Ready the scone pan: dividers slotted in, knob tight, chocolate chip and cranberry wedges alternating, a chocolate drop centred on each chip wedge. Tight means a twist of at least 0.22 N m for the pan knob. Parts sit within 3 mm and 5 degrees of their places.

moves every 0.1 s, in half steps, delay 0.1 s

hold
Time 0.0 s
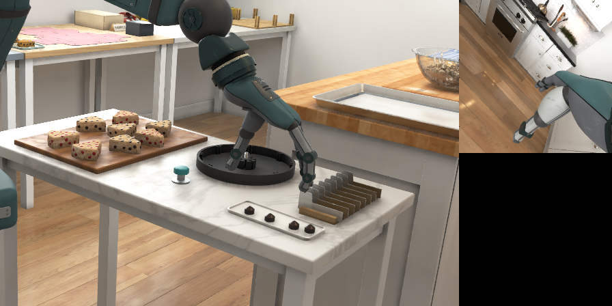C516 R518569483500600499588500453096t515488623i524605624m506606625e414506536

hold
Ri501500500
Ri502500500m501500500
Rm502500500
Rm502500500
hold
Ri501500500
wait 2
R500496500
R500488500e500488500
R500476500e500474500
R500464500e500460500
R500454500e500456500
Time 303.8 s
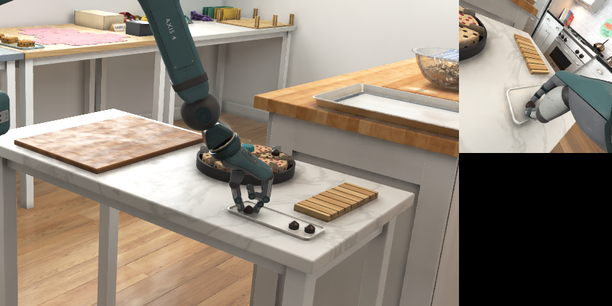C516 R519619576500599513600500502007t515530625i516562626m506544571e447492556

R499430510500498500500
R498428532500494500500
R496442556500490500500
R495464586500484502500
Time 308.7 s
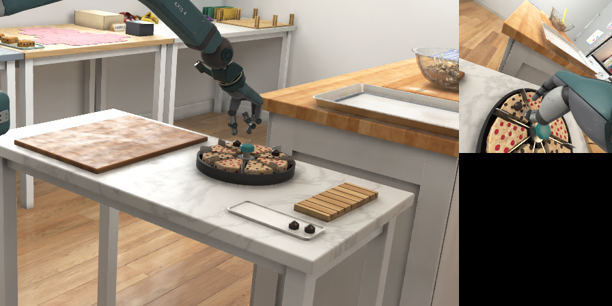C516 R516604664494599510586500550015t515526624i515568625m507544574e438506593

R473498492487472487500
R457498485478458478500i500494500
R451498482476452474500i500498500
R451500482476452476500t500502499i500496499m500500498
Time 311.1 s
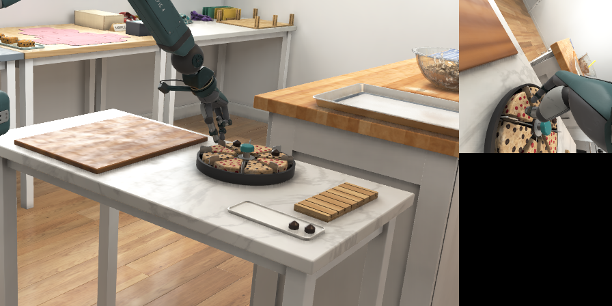C516 R502607659523597488547500588003t516534624i516560625m506544574e431497594

Rm500500502
hold
R507496485500502498500t500493500i500507500
R522486452498504496500
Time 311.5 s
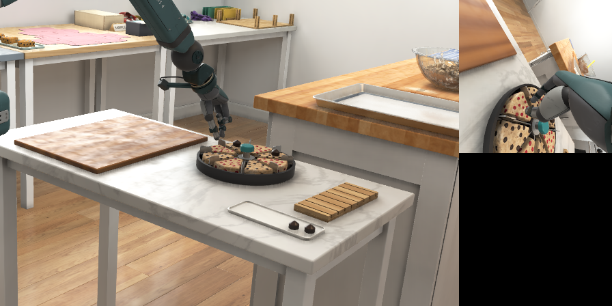C516 R502606659523597488547500588004t515533624i516561625m506544574e431496593

R536480419498508496500
R546480397498512494500i499502500
R553488388496514494500
R555494384494514494500
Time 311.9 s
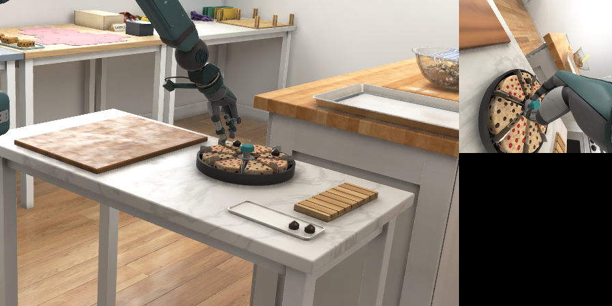C516 R508603645525596486552499585013t515527624i516567625m506544574e433491586

R555496382494514494500
R555496380494514494500
R555494380494514494500
R555494380494516494500
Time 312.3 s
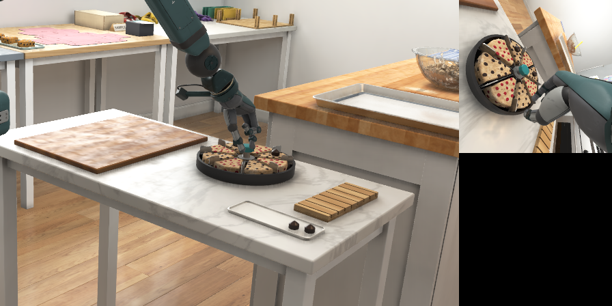C516 R519602621528594481560499580014t515527624i515567625m506544574e437488576

R555494380494516494500
R555494380494516496500
R555494380494514496500
R555494380494514496500
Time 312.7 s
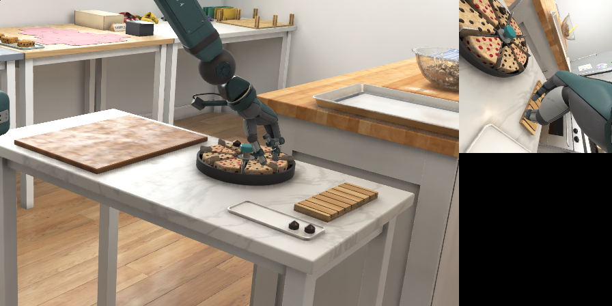C516 R530600597529592474568499573014t515527624i515567625m506544574e441487566

R555496382494514494500
R553498382494514496500
R548504391494512496500
R539516409494510496500
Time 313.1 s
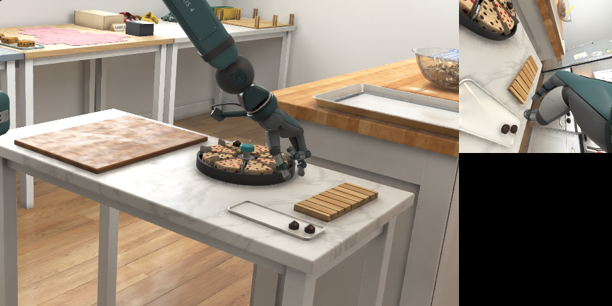C516 R541599573529590468575499566014t515527624i515567625m506544574e445489556

R529534434496506498500
R519552461496504498500
R508554481
R503532492
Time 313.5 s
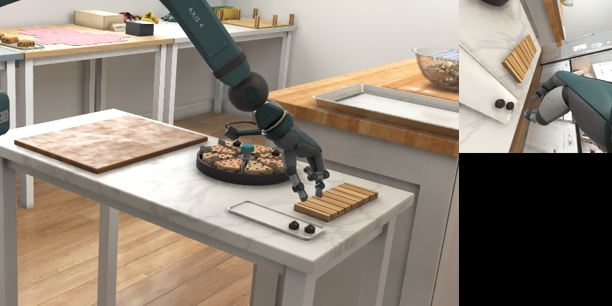C516 R548606559529589464579500562014t515527624i515567625m506544574e450495551

hold
hold
R488498505512512507500
R475498510525526514500
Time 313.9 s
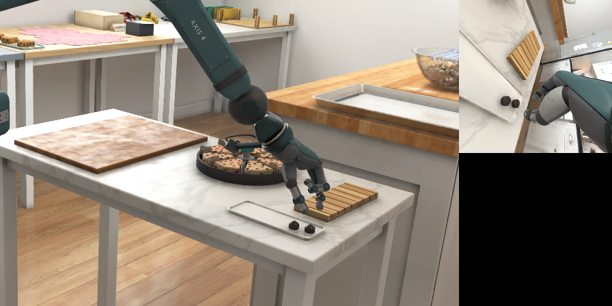C516 R548610558529589463579500561014t515527624i515567625m506544574e451498550

R469498512531534518500
R471500512527532518500
R481500509517520511500
hold
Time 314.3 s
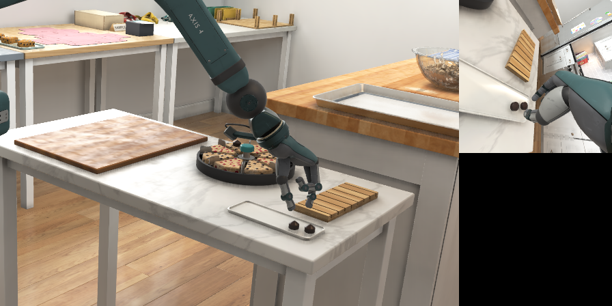C516 R541610561511597477591500542014t515527624i515567625m506544574e450495551

hold
hold
R508502497489484491500
R514502495475468480500
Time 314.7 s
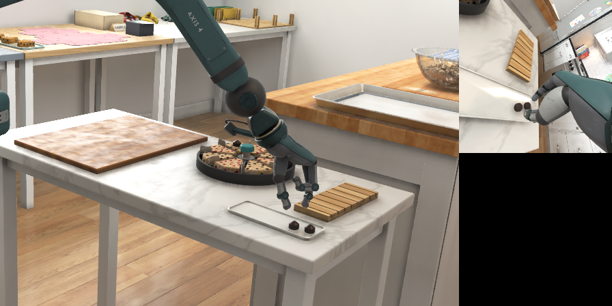C516 R541610561510597478591500541014t515527624i515567625m506544574e450495551

R516504495468462475500
R517504493466462475500
R517504493466464475500
R517504493468468475500
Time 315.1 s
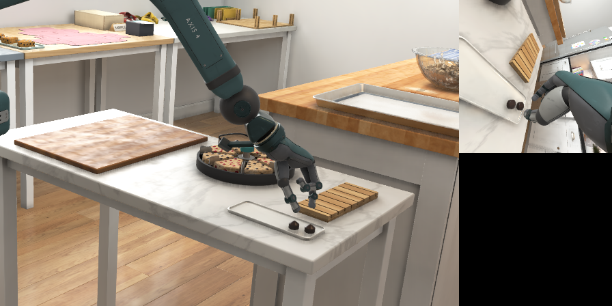C516 R545610560531588464579497562014t515527624i515567625m506544574e451496551

R510502497479480484500
R504502498490492493500
hold
hold
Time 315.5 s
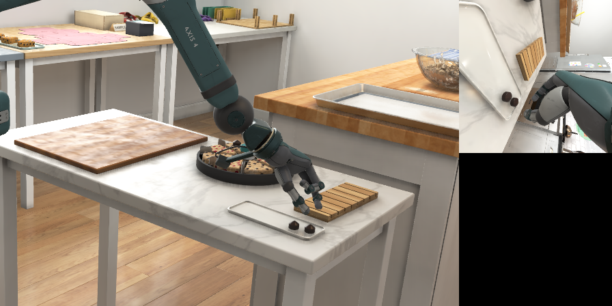C516 R548610559547577457568500573014t515527624i515567625m506544574e452498552

R486498505509508509500
R473496508517516515500
R467496512521518520500
R469496512519518519500
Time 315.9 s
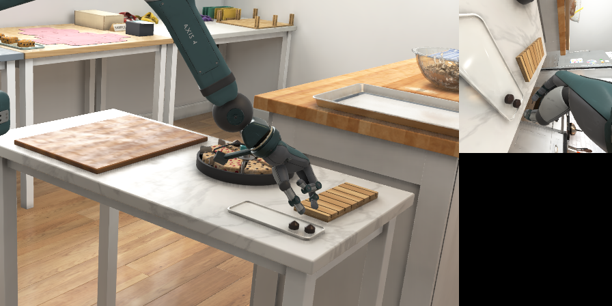C516 R545610559541582459572499570014t515527624i515567625m506544574e451496552

R481498509513512513500
R494498504
hold
R500500500500500500500
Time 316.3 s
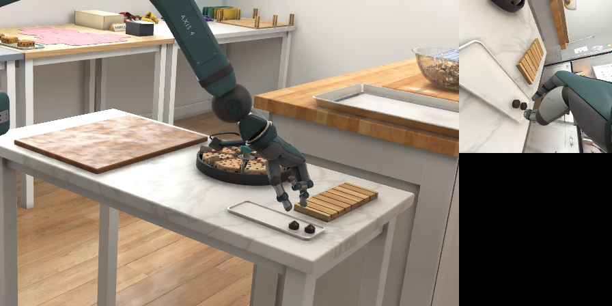C516 R540610561530588464577500563014t515527624i515567625m506544574e449494552

R500502500498498498500
R498512502491490491500
R498526504483482485500
R498534506481478481500
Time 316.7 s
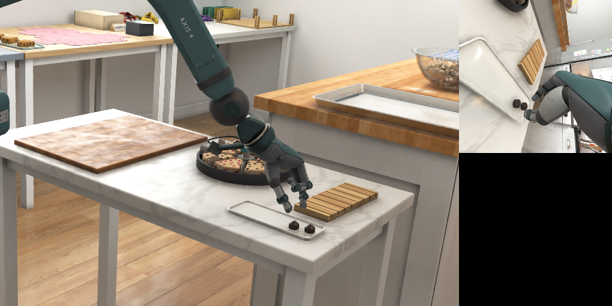C516 R540612561535586462574500567014t515527624i515567625m506544574e449495552

R498536504483482483500
R498538502489488489500
R498538500
R500524500
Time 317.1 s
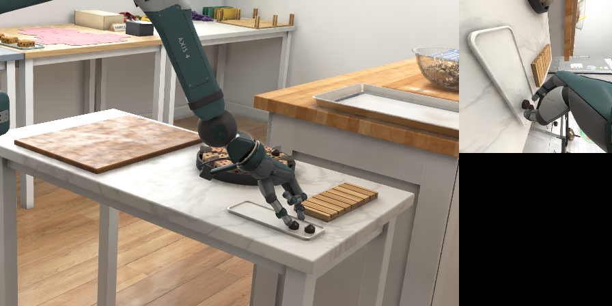C516 R541619562547578458567500575014t515527624i515567625m506544574e452500553

hold
hold
Rt501510501i501490501
Rt501503500i501498500m500499499
R500498500t501505499i501495499m500499497
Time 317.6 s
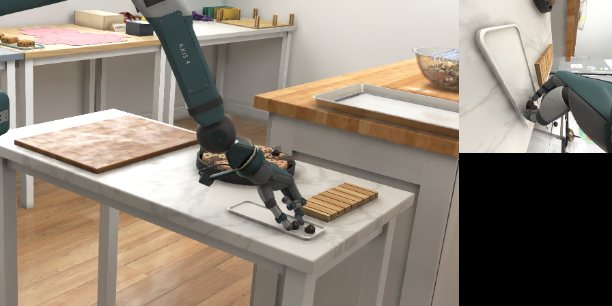C516 R541621562548577458566500575012t514528624i515566626m506544574e453502554

R500492500t501507499i501492498
R500470502m500500497
R498438504i500494499m500500497
R491426517500496500500
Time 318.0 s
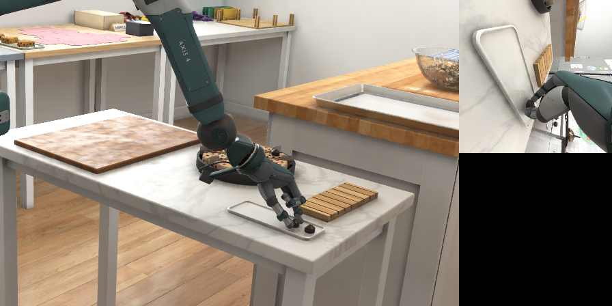C516 R541618562547577458566500575007t515531625i515563626m506543572e452500554

R481432537500492500500t500506498m500500498
R467452562500488500500
R455470587500484500500
R448484602500480500500
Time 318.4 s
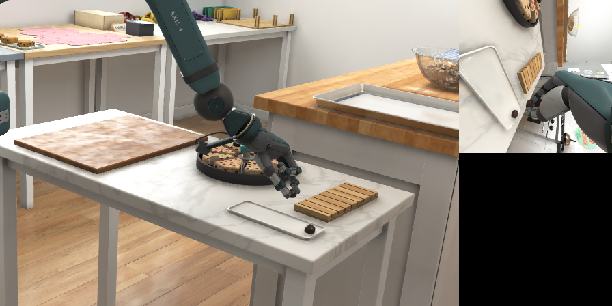C516 R537605569550577460563500578007t515532625i515563626m507544569e446490556

R443492612500478500500
R441494616500476500500
R441494620500476500500
R441492620500476502500
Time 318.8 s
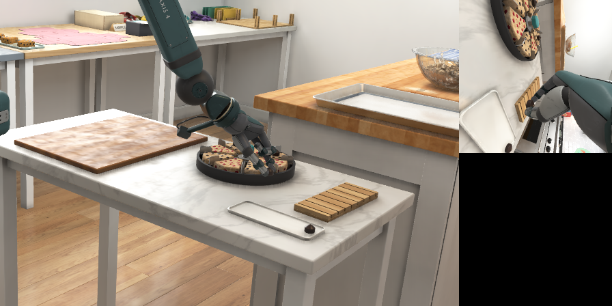C516 R526603591555577468550500586007t515532625i515563626m507544569e440486565

R441492620500476502500
R439494618500476500500
R439494618502476500500
R441494616502478500500
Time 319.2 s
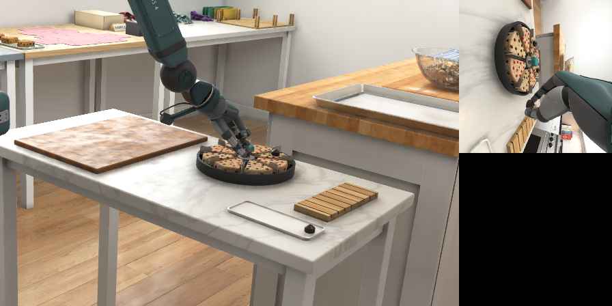C516 R514601615560577478535500594007t515532625i515563626m507544569e434484575

R443496612500478500500
R450508598500480500500
R458522579500484500500
R472524552500490500500
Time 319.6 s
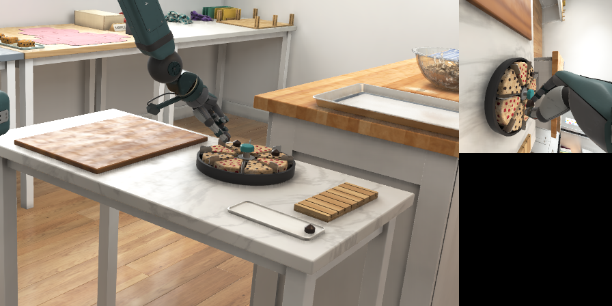C516 R504601638562577487520500598007t515532625i515563626m507544569e429485584

R486512525
hold
R498500502502500500500
hold
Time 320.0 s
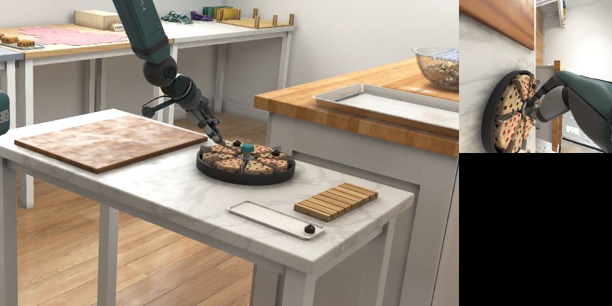C516 R500604644563577490515500599007t515532625i515563626m507544569e429488588

hold
R500520500
R498540500
R498546502
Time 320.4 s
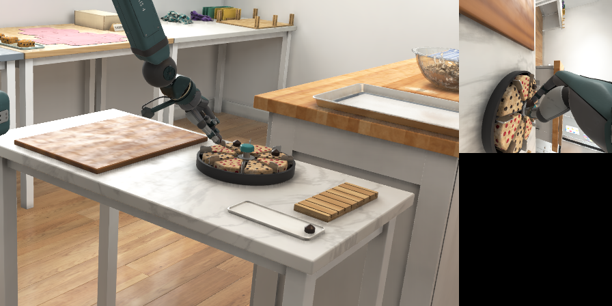C516 R500605644563577491515500599007t515532625i515563626m507544569e429489589

R500536502
R500520500
hold
hold
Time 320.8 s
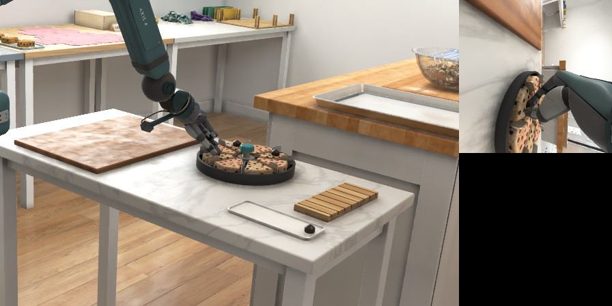C516 R500613645563577491515500599006t515532625i515563626m507544569e432494591

hold
Rt501505499
Rt501501499i501499499m500500502
Rt500496500i500503500m500500505
Rt500495500i500504500
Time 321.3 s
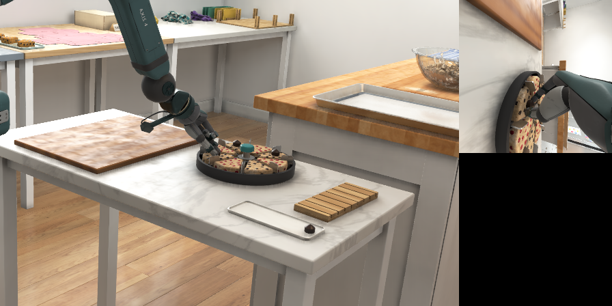C516 R500613645563577491515499599007t515531625i515563626m507543570e432494591

Rt500495500i499504500m500500502
Rm500500501
Rt501499500i500501500
hold
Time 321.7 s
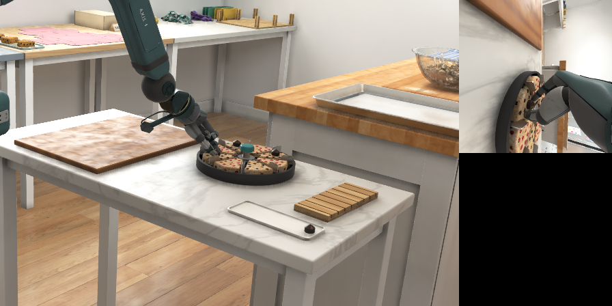C516 R500613645563577491515500599014t515526624i515567626m507543573e432494591

R500494500
R500480500
R500466500
R500454500
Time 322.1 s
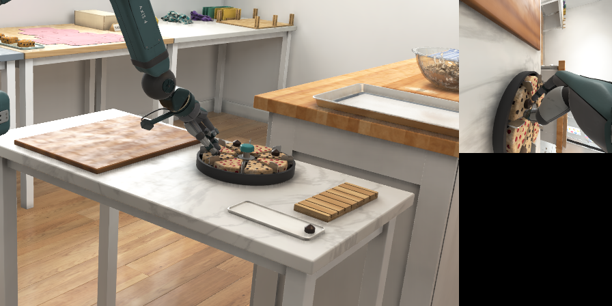C516 R500610645563577491515500599014t515526625i515567626m507543574e431493590

R500460500
R500478498
hold
hold
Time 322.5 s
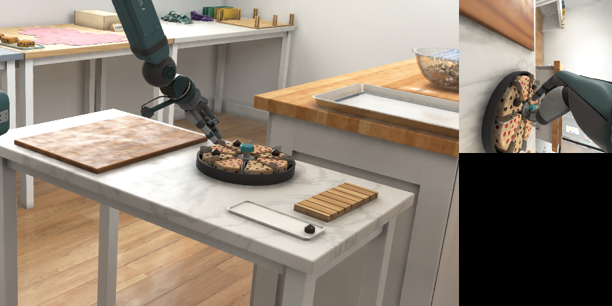C516 R500604645563577491515500599014t515526625i515567626m507543574e428488588

hold
R500520502
R500540504
R502546502
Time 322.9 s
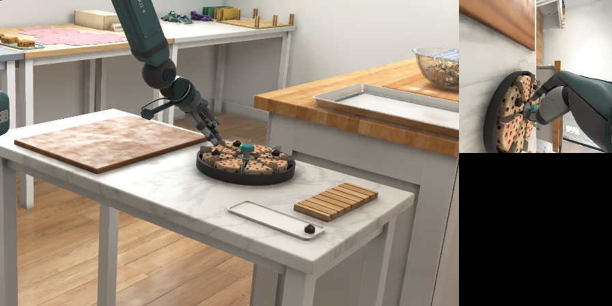C516 R500606645563577491515499599014t515526625i515567626m507543574e429489589

R500538500
R498522500
hold
hold
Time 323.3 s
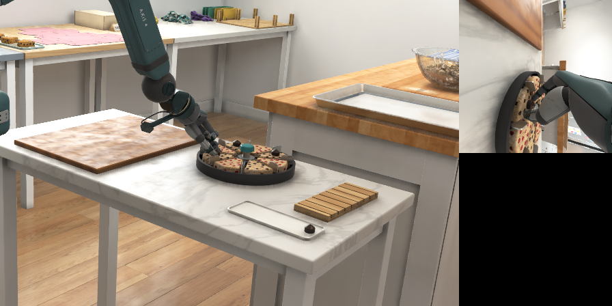C516 R500613645563577491515499599014t515526625i515567626m507543574e432494591

R500500500
Rt500506500i500494500
hold
Rt500506500i500494500
Rt500506500i501493500
Rt500505499i501494499
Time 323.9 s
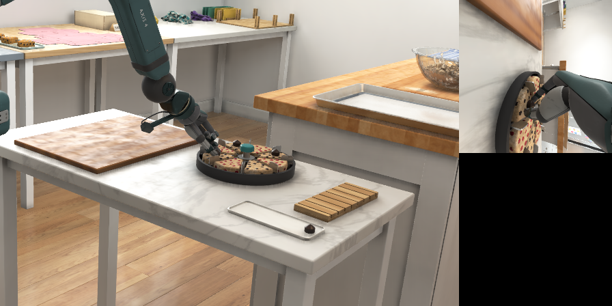C516 R500613645563577491515499599008t515530625i515563626m507543574e432494591

Rt500506498i501492498m500500497
Rt500508498i501491497
R500496500m500500497
R500492498i501492498m500500497
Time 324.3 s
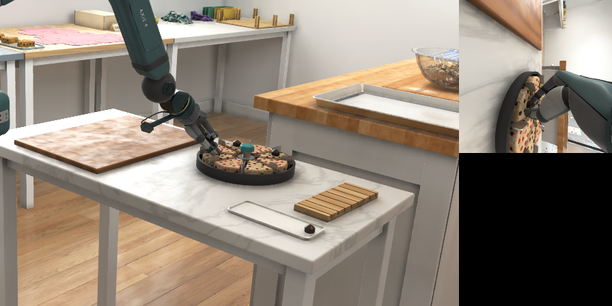C516 R500613645563577491515499599007t515530625i515561626m507544572e432494591

R500492498
R500496496
hold
hold
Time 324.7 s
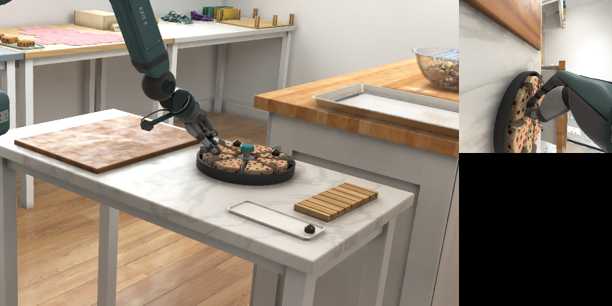C516 R500612645563577491515500599007t514530625i515561626m507544569e431493591

hold
R500504500
R502508498
R502508498
hold
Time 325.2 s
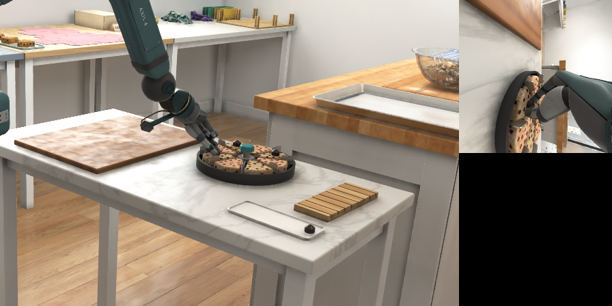C516 R500613644563577491515500599007t514530625i515561626m507544569e432494591

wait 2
Rt501507498i501493498
Rt501502499i501498499m500500502
Rt501498499i500504499
Rt501496499i500506499m499501503
Ri499506499m499500502
